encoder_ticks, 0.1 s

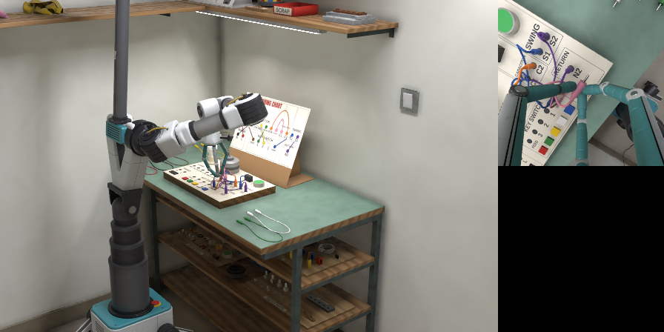R joints 131 47 -115 131 -79 76 78, 379 -126 951, 14 -1 -99, -99 -1 -14, 7, tips 0 -14 199, 5 6 198, -6 6 198. Torso joints 281. Base. Camera -1108 -2290 1935, 57 75 -34, 80 -61 0
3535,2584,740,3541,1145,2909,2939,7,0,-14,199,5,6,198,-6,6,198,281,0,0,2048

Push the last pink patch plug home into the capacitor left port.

3509,2594,695,3601,1073,2866,2995,0,0,-3,195,0,-1,195,0,0,195,281,0,0,2048
